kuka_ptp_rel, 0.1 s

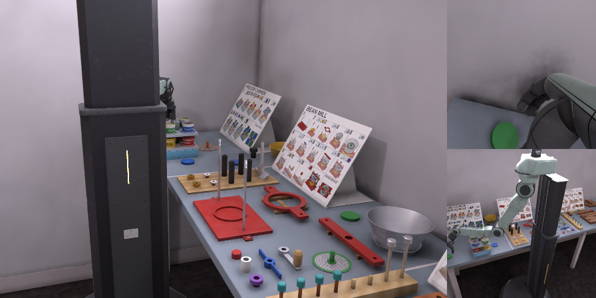R joints 30 22 67 5 -52 -8, 659 -293 64, 0 0 -100, 92 -40 0, 76, tips 19 9 149, 31 103 150, 8 104 150, -13 48 79. Torso joints 786. Base. Camera -1476 146 600, 90 -32 -29, -33 -94 2

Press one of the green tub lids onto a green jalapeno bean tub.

PTP_REL {A1 -0.01, A2 0.28, A3 -1.96, A4 0.11, A5 1.67, A6 -0.17}
GRIP(71.6)
SET_thumb({thumb_x -0.2, thumb_y 3.1, thumb_z 0.0})
SET_index({index_x 0.0, index_y -3.1, index_z 0.0})
SET_middle({middle_x 0.0, middle_y -4.1, middle_z 0.0})
